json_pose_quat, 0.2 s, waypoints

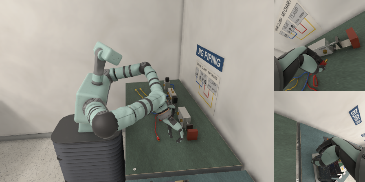R 491 -364 214, -1 0 -100, 71 -70 0, 25, tips 13 20 105, 17 58 105, 3 58 105. L 550 -48 111, 0 -1 -100, -83 -56 1, 9, tips 12 -28 104, 16 -49 106, 3 -50 105. Base. Camera 308 -986 781, 2 90 -44, 100 -5 -5
{"right": {"position": [0.491, -0.364, 0.214], "rotation": [0.002, -0.922, -0.387, 0.002], "gripper": 0.025, "thumb": [0.013, 0.020, 0.105], "index": [0.017, 0.058, 0.105], "middle": [0.003, 0.058, 0.105]}, "left": {"position": [0.550, -0.048, 0.111], "rotation": [0.006, 0.882, -0.471, 0.004], "gripper": 0.009, "thumb": [0.012, -0.028, 0.104], "index": [0.016, -0.049, 0.106], "middle": [0.003, -0.050, 0.105]}, "base": [0.000, 0.000, 0.000]}

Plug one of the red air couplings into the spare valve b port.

{"right": {"position": [0.491, -0.365, 0.214], "gripper": 0.024, "thumb": [0.012, 0.021, 0.104], "index": [0.018, 0.058, 0.105], "middle": [0.004, 0.058, 0.106]}, "left": {"position": [0.558, 0.003, 0.117], "rotation": [0.001, 0.918, -0.396, 0.000], "gripper": 0.000, "thumb": [0.014, -0.046, 0.097], "index": [0.016, -0.033, 0.100], "middle": [0.003, -0.046, 0.103]}}
